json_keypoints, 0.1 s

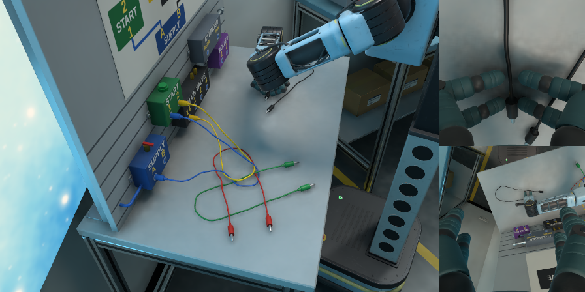R 278 -60 610, 0 0 -100, 0 100 0, 112, tips 19 -66 131, 19 66 131, -19 66 131, -19 -66 131. L 416 57 -7, -1 5 -100, -99 -15 0, 13, tips 19 14 108, 19 -15 108, -19 -15 109, -19 15 109. Base. Camera -96 1108 835, 43 -59 -68, -85 -53 -7
{"right": {"points": [277.8, -60.2, 730.3, 277.7, -126.1, 610.3, 277.7, 5.6, 610.2], "thumb": [18.6, -65.8, 131.2], "index": [18.6, 65.7, 131.2], "middle": [-18.6, 65.7, 131.2], "ring": [-18.6, -65.7, 131.2]}, "left": {"points": [417.5, 51.5, 112.5, 400.0, 54.6, -7.3, 432.7, 59.8, -7.4], "thumb": [18.9, 14.1, 108.0], "index": [18.6, -15.3, 108.1], "middle": [-18.6, -14.9, 109.1], "ring": [-18.6, 14.6, 109.3]}, "base": [0.0, 0.0, 0.000]}

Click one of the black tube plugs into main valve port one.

{"right": {"points": [279.4, -60.1, 730.1, 279.1, -126.2, 610.2, 279.1, 5.5, 610.0]}, "left": {"points": [418.0, 51.9, 107.4, 403.4, 56.5, -12.3, 429.6, 60.6, -12.4], "thumb": [18.9, 10.1, 109.0], "index": [18.6, -11.2, 109.0], "middle": [-18.6, -13.0, 109.1], "ring": [-18.6, 12.2, 108.8]}, "base": [0.2, 0.0, 0.000]}
